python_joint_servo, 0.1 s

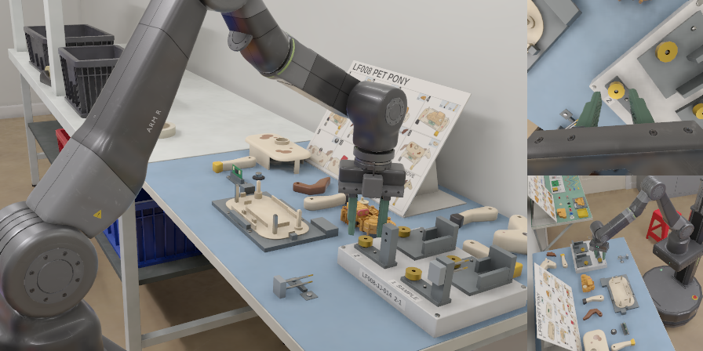R joints 12 44 74 0 63 135, 592 -177 79, 0 0 -100, 55 -84 0, 40. Torso joints 368. Base. Camera -289 -642 545, 73 58 -36, 63 -77 3
arm.servo_j([0.205, 0.761, 1.291, 0.000, 1.091, 2.357])
arm.gripper.move(0.040)
torso.move(0.368)
base.move(0.000, 0.000, 0.000)

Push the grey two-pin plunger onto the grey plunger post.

arm.servo_j([0.202, 0.703, 1.334, 0.000, 1.109, 2.290])
